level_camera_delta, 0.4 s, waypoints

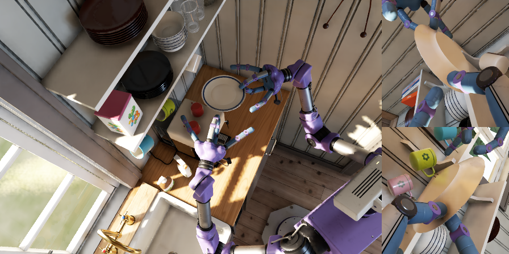R 60 1054 680, -95 -10 -28, 10 -99 3, 0, tips 0 -10 175, 116 0 177, 0 7 178, -116 0 177. L -55 1057 532, 27 -11 96, 3 99 10, 15, tips 0 17 179, 144 0 159, 0 -17 178, -146 0 157. Camera 2530, -14 89 43, 99 15 0

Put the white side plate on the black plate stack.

R500500500499500502500t500514491i500500500m501469475r500500500 L503487522486499504501t500499499i503500497m500500500r500500500
